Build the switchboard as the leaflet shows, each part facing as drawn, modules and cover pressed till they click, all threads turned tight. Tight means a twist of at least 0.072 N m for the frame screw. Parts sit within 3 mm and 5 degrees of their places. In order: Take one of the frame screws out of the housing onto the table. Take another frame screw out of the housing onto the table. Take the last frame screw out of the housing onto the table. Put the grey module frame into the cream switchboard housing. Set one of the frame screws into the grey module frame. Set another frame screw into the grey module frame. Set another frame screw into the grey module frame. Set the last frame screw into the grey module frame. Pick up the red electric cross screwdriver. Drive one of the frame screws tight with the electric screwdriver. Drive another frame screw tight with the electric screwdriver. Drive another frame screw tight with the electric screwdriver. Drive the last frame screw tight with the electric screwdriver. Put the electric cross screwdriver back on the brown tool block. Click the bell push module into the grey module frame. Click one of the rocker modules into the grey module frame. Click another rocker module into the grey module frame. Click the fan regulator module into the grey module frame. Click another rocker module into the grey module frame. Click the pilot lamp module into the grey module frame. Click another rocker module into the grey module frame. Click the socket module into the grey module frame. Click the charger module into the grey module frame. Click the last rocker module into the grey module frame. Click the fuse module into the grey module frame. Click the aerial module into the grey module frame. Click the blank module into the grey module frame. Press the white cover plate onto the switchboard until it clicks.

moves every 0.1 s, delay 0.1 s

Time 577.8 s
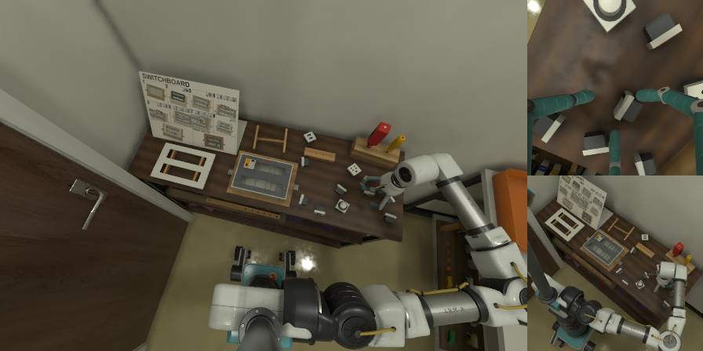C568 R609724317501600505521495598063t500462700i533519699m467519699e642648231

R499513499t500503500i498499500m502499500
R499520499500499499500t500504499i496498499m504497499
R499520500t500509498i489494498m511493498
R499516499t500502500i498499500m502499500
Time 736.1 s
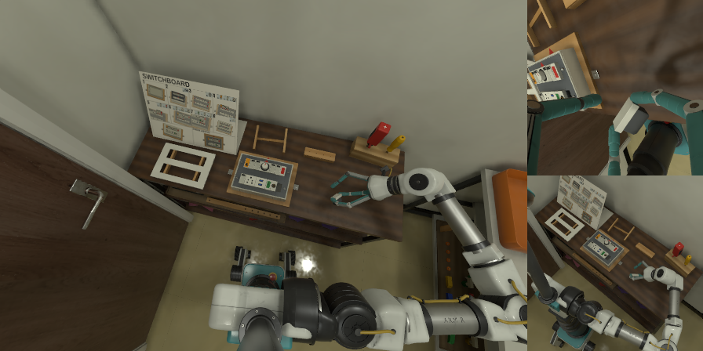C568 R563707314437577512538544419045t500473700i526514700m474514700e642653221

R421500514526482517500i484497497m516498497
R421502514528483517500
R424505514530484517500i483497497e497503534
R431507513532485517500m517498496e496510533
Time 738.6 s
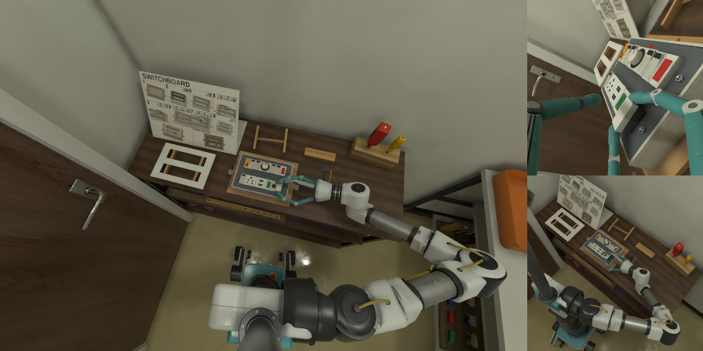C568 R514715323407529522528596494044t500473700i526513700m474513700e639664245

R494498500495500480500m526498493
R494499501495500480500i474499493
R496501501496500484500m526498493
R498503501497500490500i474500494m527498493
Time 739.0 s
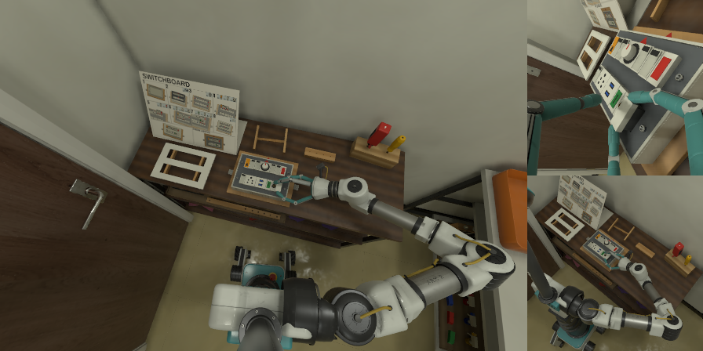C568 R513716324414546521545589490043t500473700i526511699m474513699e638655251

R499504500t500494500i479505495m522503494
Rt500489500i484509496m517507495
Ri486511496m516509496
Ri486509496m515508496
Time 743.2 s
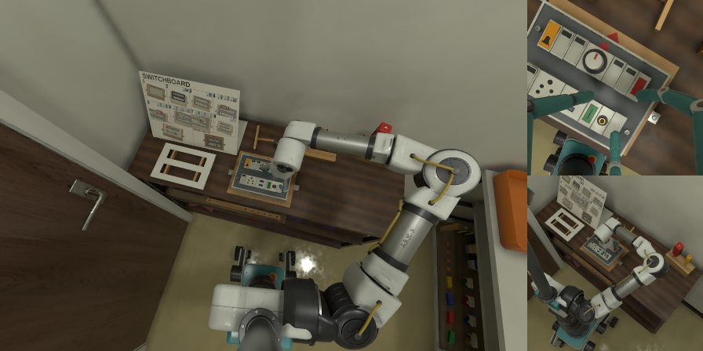C568 R512711331495598517597509477064t500462700i533519700m467520700e598615296

hold
R497493500
R493483501499500500500
R480479506497500499500
R462485512494500498500e463494520
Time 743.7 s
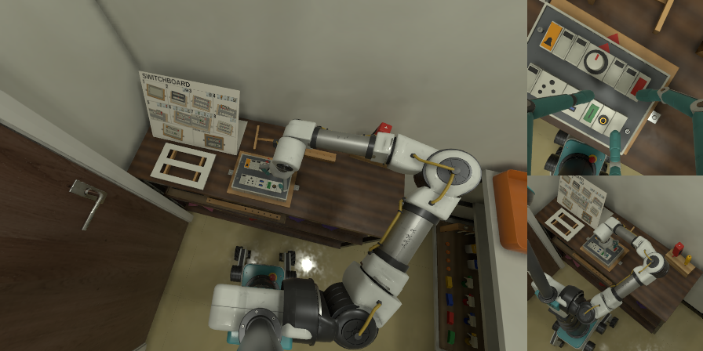C568 R511709331495598517597509477063t500462700i533519700m467519700e597615295

R442497519492500497500e440501533
R428509523490500497500e424511539
R428514522491500497500
R440515518492501498500
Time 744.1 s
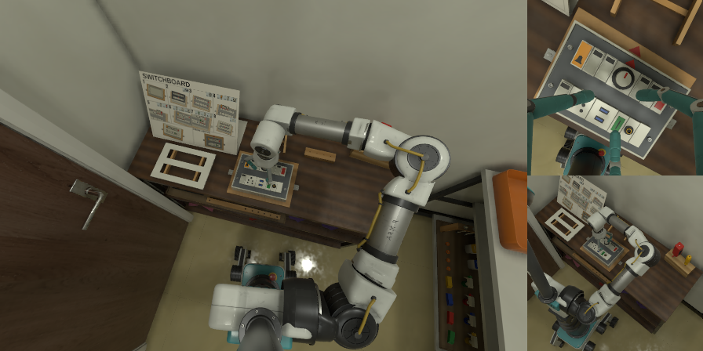C568 R495707337498600508597504477063t500462700i533519700m467519700e579614305

R459510512495501499500
hold
R492501501499500500500
hold
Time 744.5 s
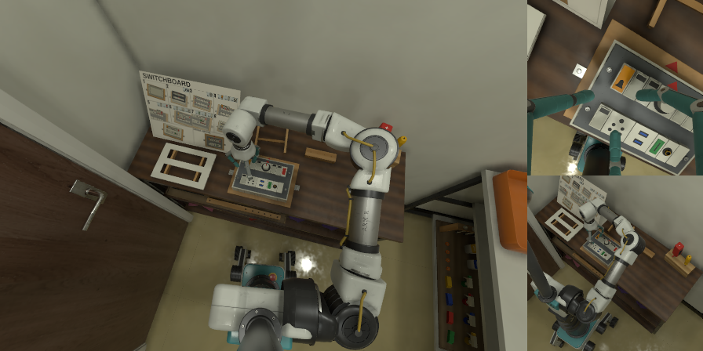C568 R481711340500600500597500476063t500462700i533519700m467519700e563620311

R499499499
hold
Rt500499500
Rt500487501i511507501m489507501
Rt500458499i536521499m464521499
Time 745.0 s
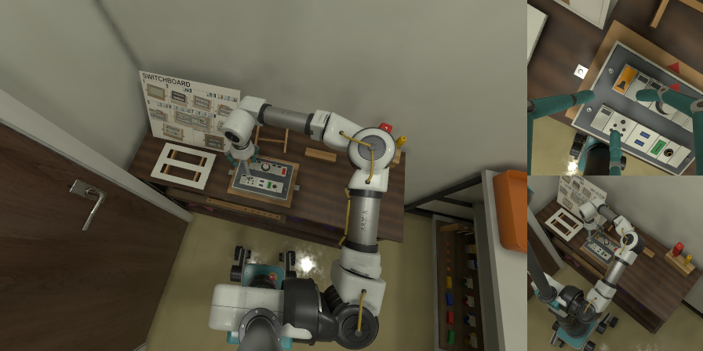C568 R480711341500600500597500476063t500462700i533519700m467519700e562620312

Rt500433491i559534490m441534490
Rt500433483i559534482m441534482
Rt500459484i538522483m462522483
hold
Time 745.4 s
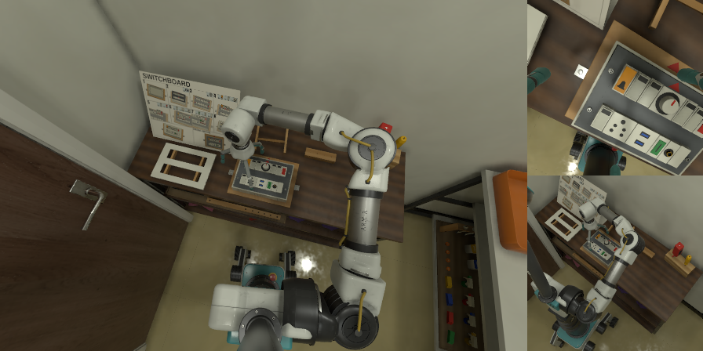C568 R480711341500600500597500476175t500392691i591553692m409553692e562620312

hold
hold
Rt500498499 B500501500
B500507500
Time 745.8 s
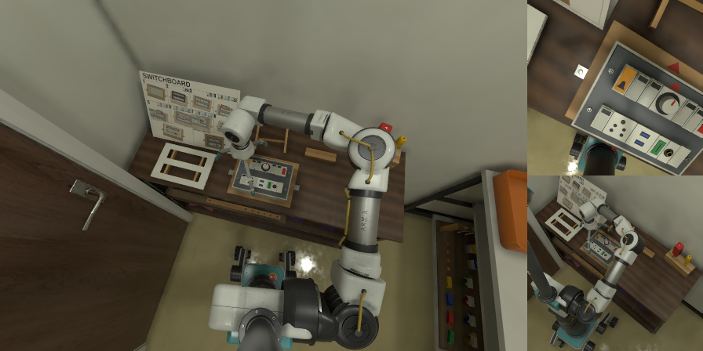C568 R480711341500600500597500476175t500377684i607562682m393562682e562620312

B500520500
B500535500
B500548500
B500557500
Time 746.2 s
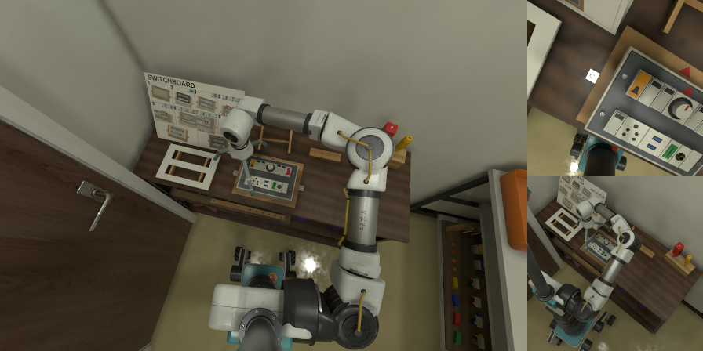C568 R476711341499600500597500476175t500376683i607562682m393562682e558620312

B500562499
B500563499
B500560500
B500554500
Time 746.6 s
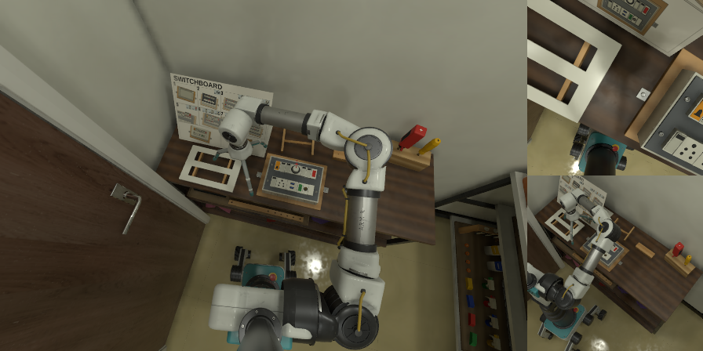C568 R478711341501600500597499476175t500376683i607562682m393562682e563620312

B500545500
B500534500
B500521500
hold
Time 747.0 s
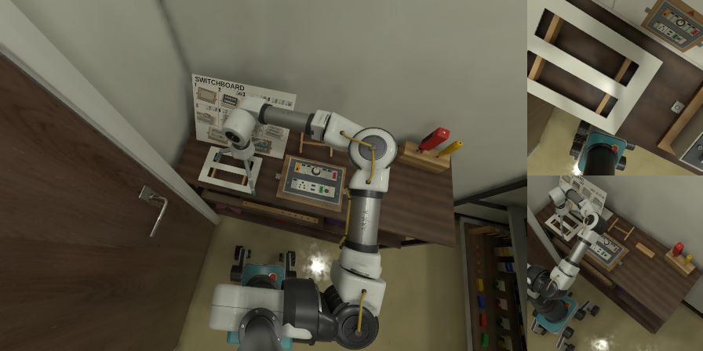C568 R482711341501600500597499476175t500376683i607562682m393562682e566620311

hold
hold
hold
hold
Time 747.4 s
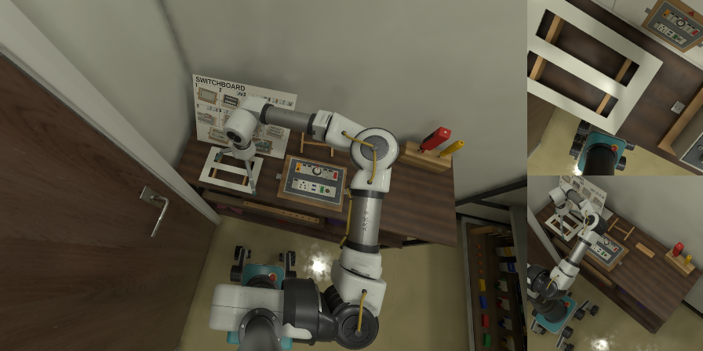C568 R481711341500600500597500476175t500376683i607562682m393562682e563620311

hold
hold
hold
hold
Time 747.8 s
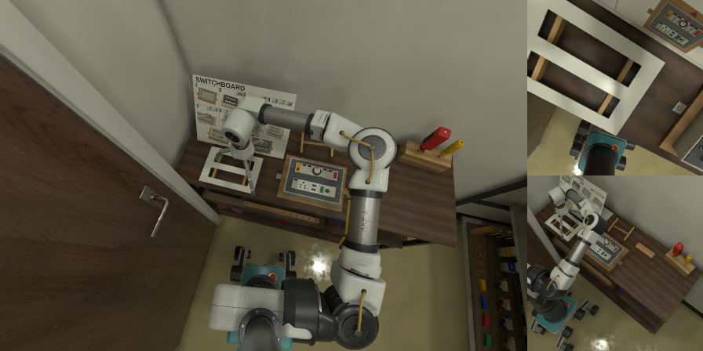C568 R480711341500600500597500476175t500376683i607562682m393562682e562620312

hold
R497490500t500505502i495497502m504497502
R493483501t500506502m505497502
R481484504t500506503i495497503m505497503
R468494508t500505503i496498504m504497504
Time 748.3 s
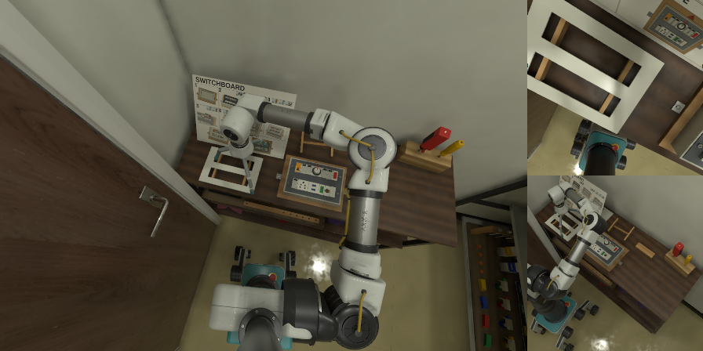C568 R479709341500600500597500476175t500381685i603560684m397560684e561619311

R453510513t500509504i488493506m511494506
R445522516t500502501i498499502m502499502
R442532517
R446535516
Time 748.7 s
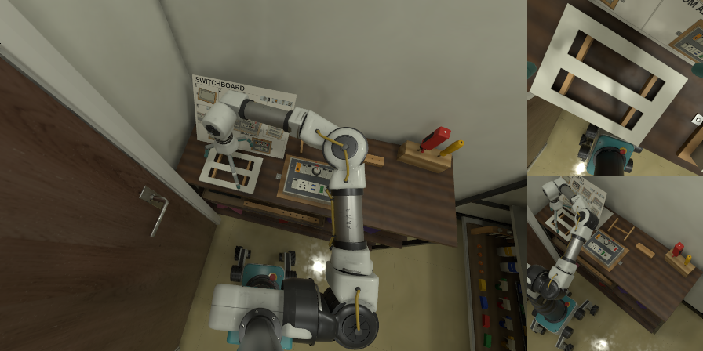C568 R464712346501600499597499476175t500387688i596556689m403556689e548623314

R458533511
R473528507
R487517503
R495508501
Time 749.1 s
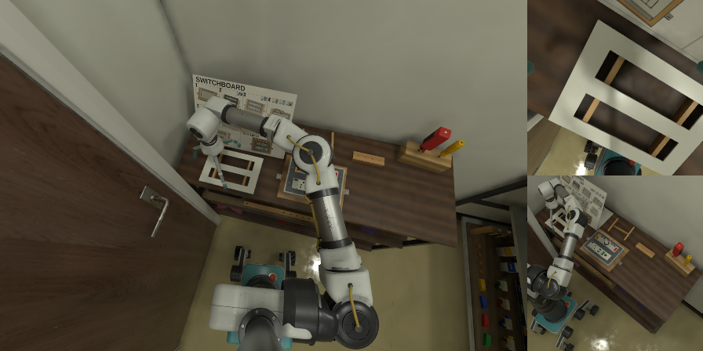C568 R452722349501600499597499476175t500386688i599557688m401557688e532632314

hold
hold
hold
hold
R499507500501501500500
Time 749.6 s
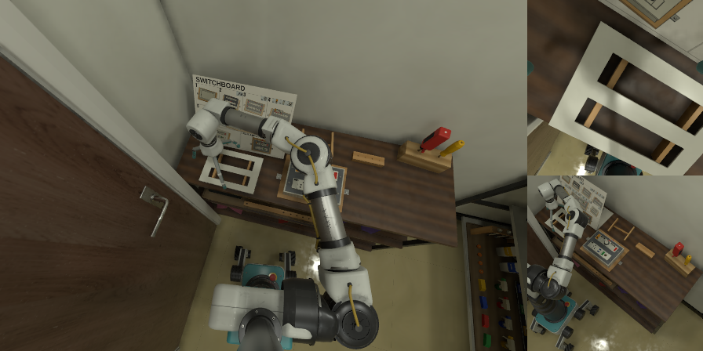C568 R450724350500600500597500476175t500386688i599557688m401557688e530634315

R498515500
R498521500
R498520500500500501500
R498515500
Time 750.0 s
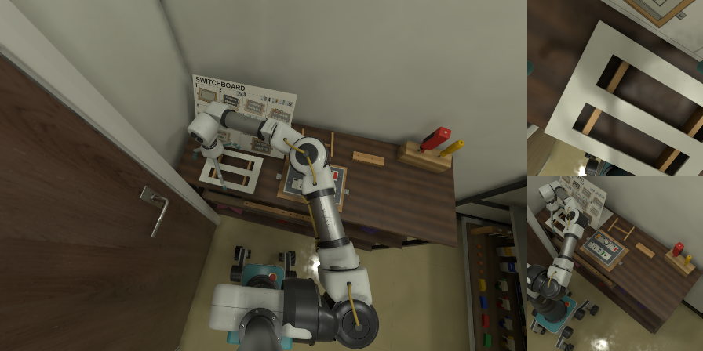C568 R450729350500600500597500475175t500386688i599557688m401557688e530636315

R499510500
hold
R500502499
R500500499
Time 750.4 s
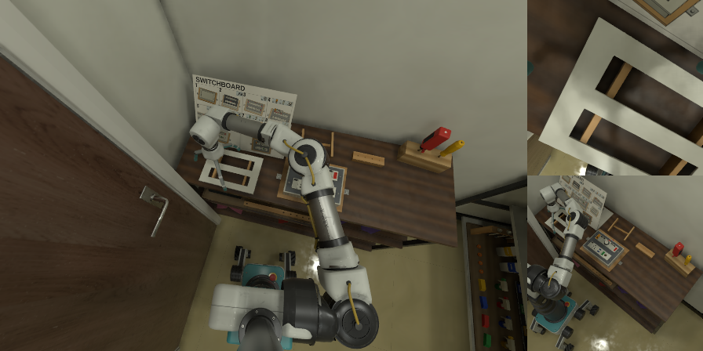C568 R449732351499600500597501475175t500386688i599557688m401557688e530639315

Rt500503502i497498502m503498502
Rt500508506i492495506m508495506
Rt500503502i498499501m502499501
Rt500512504i484491507m516491507
Rt500531508i460477511m540477511
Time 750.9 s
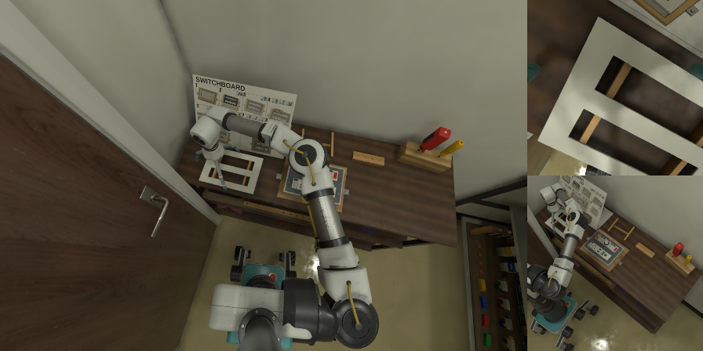C568 R449733351499600500597501475175t500392692i593554692m406554692e530639315

Rt500549510i436463510m564463510
Rt500544506i431464507m569464507
Rt500479497i499506502m501506502
Rt500473495i501508501m500508501
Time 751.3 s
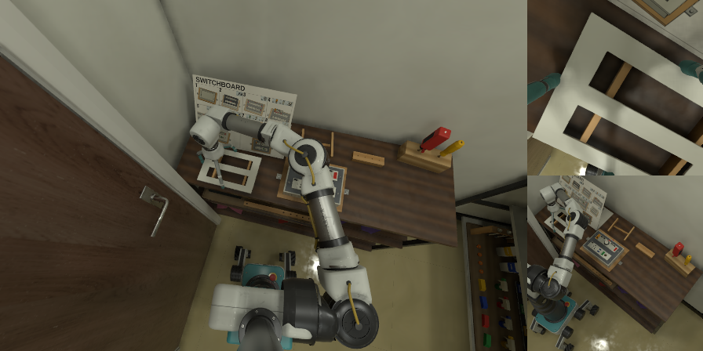C568 R449732351499600500597501475175t500418699i590542695m410542695e529639315

Rt500473494i500509501m500509502
Rt500494498i497508501m504508501
Rt500504501i495507501m505506501
Ri494504501m506504501
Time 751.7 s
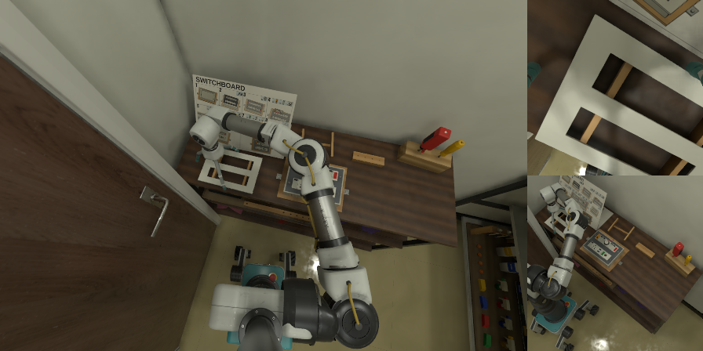C568 R449733351500600500597500475175t500391694i593552695m407552695e530639315

Rt500503501i493501502m506501502
Ri493499502m507499502
Ri492498503m508498503
Ri492497503m508497503
Ri491496504m509496504
Ri490495504
Ri490495504m510495504
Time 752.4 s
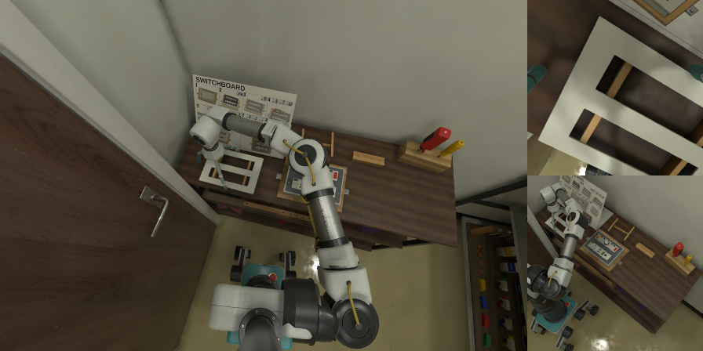C568 R450733351500600500597501475175t500397696i592555694m408555695e530639315

Ri489495504
Ri489496504m511495504
Ri489496504m512496504
Ri488496504
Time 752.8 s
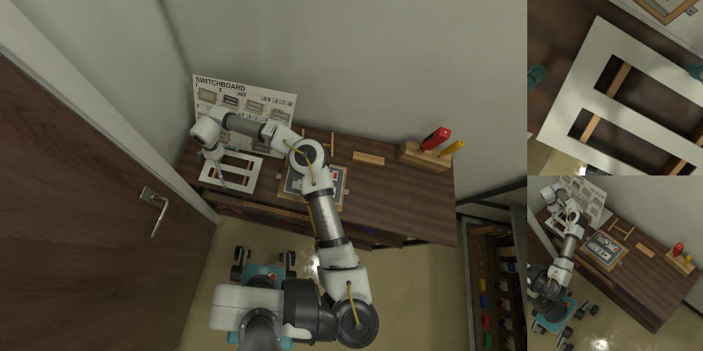C568 R450733351500600500597501475175t500397696i592552695m408552695e530639315

Rm513497504
R499496499i487497504m513497504
R499490499i486497505
R501482499m514497505e502487498
R505474498e505482498
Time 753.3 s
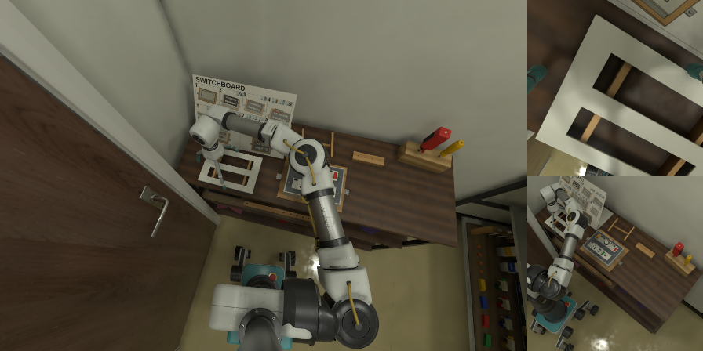C568 R449731350499600500597501475175t500397696i592551695m408551695e530638315

R515468496i485497505m515497505e516479499
R528465493
R542467491i484497506m516498506
R553471489
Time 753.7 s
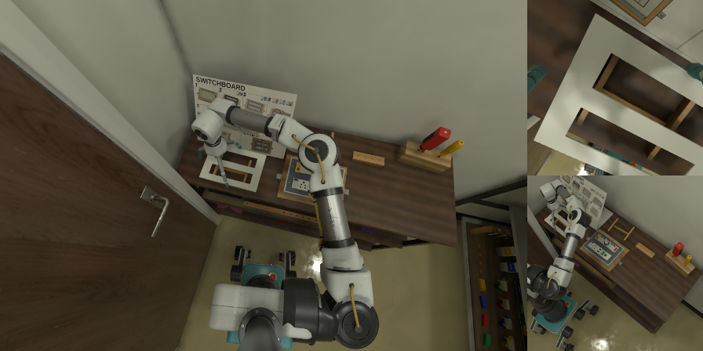C568 R456721350499600501597501475175t500397696i592551695m409551695e535631315

R559476488i483498506m517498506
R562481488
R563485487i482498505m518498505
R563488487e559487486
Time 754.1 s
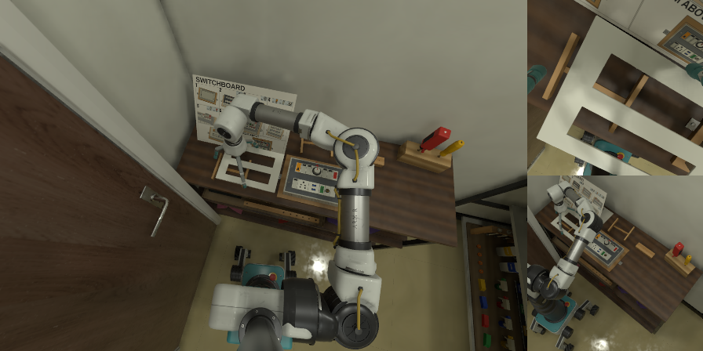C568 R472714347499600501597501475175t500397696i591551695m409551695e555624314

R563490487i481498506m519497506
R564492487m519497506
R564494487499499499500i481498506m520497506
R564495487i480497506
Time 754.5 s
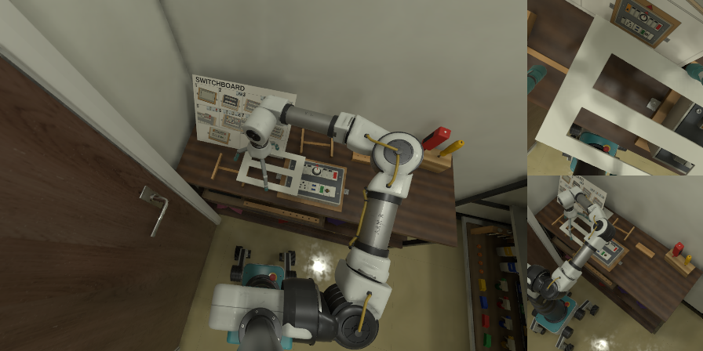C568 R497711342499600501597502475175t500397696i591552695m409551695e575619308

R564497487
R563498487i479497506m521497506e554502470
R563500487e550503468
R562502487500500499500i478497506m522498506
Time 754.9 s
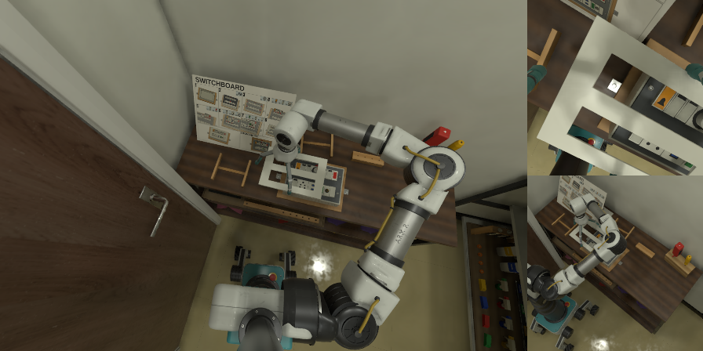C568 R519710338499600501597501476175t500397696i591552695m409551695e595620299

R555505488
R544509490
R528509494i477497507m523497507
hold
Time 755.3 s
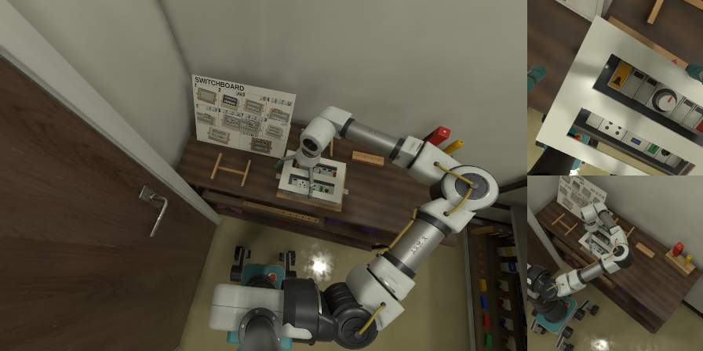C568 R536712335498600501597502476175t500397696i591552695m409552695e610622289

Rm524497507
Ri476496507
R499499499
Ri475496507m525496507
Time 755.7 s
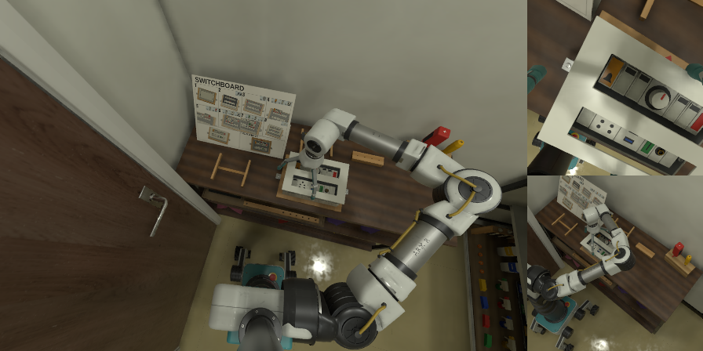C568 R538714335499600501597501476175t500397696i591552695m409552695e612623287

hold
R500502500499500500500i474496507
R500506501498499501500m526496508
R500511501497499501500i474496508
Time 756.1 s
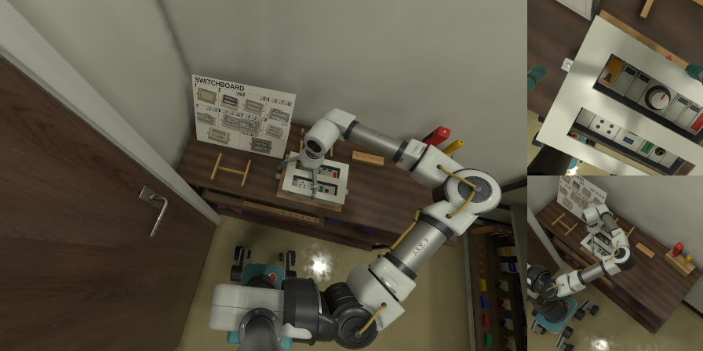C568 R539714335499600500597501476175t500397696i591552695m409552695e612624287

R500512501497500502500i473496508m527495508
R500510501498500501500
R500508501
R499504500499500500500i472496508m528495508
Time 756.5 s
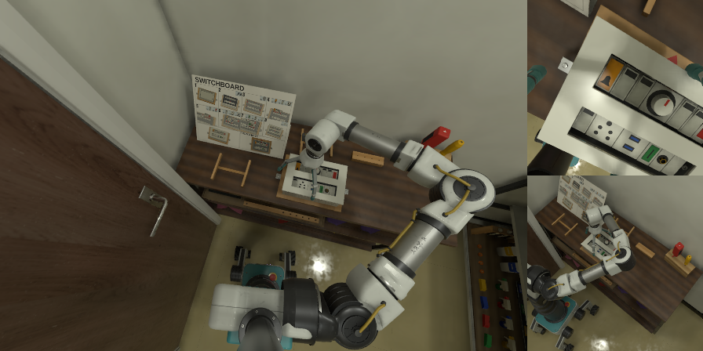C568 R539718335497600497597502477175t500397696i591552695m409552695e612627288

hold
R499499499i471496508m529495508
hold
hold
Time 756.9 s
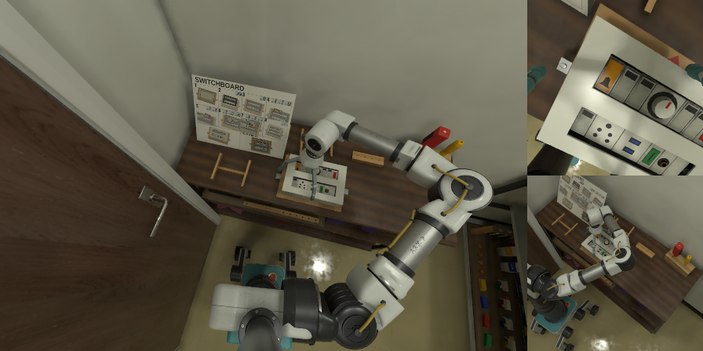C568 R539719335497600496597502476175t500397696i591552695m409552695e612628288

Ri470496508m530494508
R499499499
R499501499i470495508m531494508
R499502500i469495508
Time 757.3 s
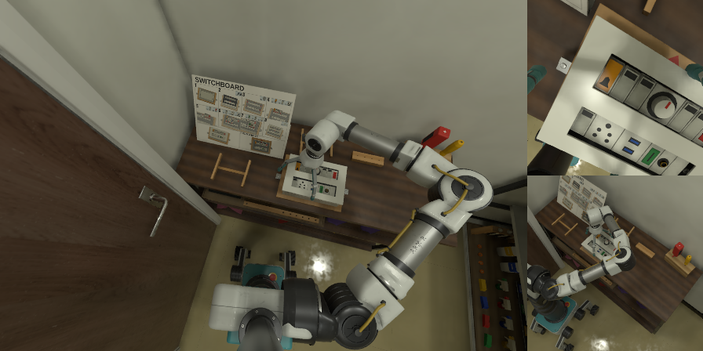C568 R539720335497600496597502476175t500397696i591552695m409552695e612628288

R499502500
R498501499i468495508m531494508
Rm532494508
R497499498
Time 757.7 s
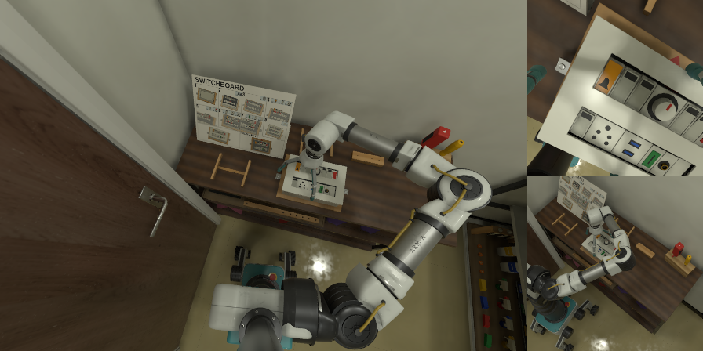C568 R539721336497600496597502476175t500397696i591552695m409552695e612628289

R496498497i467495508
R496498497e499497500
Rm533494508
R498499498501500499500i466495509
